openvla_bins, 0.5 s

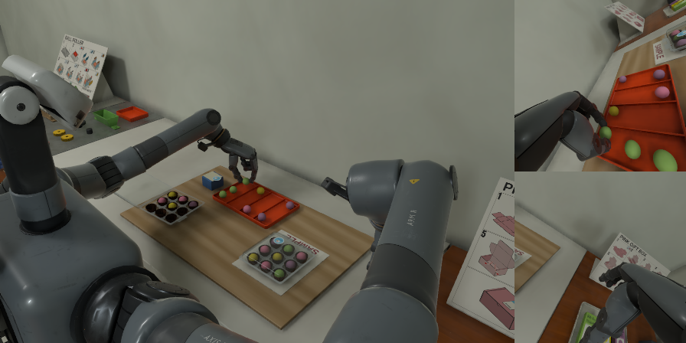R 234 155 756, 0 87 49, 81 -28 52, 96, tips 17 -13 122, 29 106 123, 6 107 125, -18 107 121. L -33 20 1395, 13 88 45, -99 10 11, 9, tips 16 -27 124, 25 -62 125, 6 -44 72, -13 -40 64. Camera 750, -1 -87 -49

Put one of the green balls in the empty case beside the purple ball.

128 128 128 128 128 128 255 128 128 128 128 128 128 128 128 128 128 128 128 72 127 79 128 101 124 0 128 128 128 128 128 128 128 128 128 128 128 128
